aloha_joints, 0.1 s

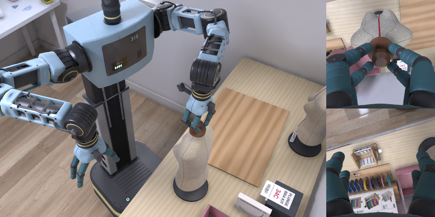R joints -23 111 31 113 110 -88 -57, 409 -347 1185, 0 0 -100, 0 100 0, 112, tips 19 -66 131, 19 66 131, -19 66 131, -19 -66 131. L joints 109 6 -94 65 108 -96 -26, 511 -11 1215, 0 1 -100, -8 100 1, 24, tips 18 20 131, 19 -20 131, -19 -20 131, -19 20 131. Torso joints 823. Base. Camera 924 -525 1996, -51 45 -74, 66 75 0
[1.894, 0.103, -1.641, 1.138, 1.877, -1.677, -0.454, 0.22, 0.018, 0.020, 0.131, 0.019, -0.020, 0.131, -0.019, -0.020, 0.131, -0.019, 0.020, 0.131, -0.396, 1.936, 0.540, 1.979, 1.924, -1.543, -0.999, 1.00, 0.019, -0.066, 0.131, 0.019, 0.066, 0.131, -0.019, 0.066, 0.131, -0.019, -0.066, 0.131, 0.823, 0.000, 0.000, 0.000]

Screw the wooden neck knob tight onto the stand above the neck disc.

[1.895, 0.112, -1.640, 1.149, 1.877, -1.677, -0.452, 0.22, 0.018, 0.021, 0.131, 0.019, -0.021, 0.131, -0.019, -0.020, 0.131, -0.019, 0.020, 0.131, -0.396, 1.936, 0.541, 1.979, 1.925, -1.543, -0.999, 1.00, 0.019, -0.066, 0.131, 0.019, 0.066, 0.131, -0.019, 0.066, 0.131, -0.019, -0.066, 0.131, 0.823, 0.000, 0.000, 0.000]
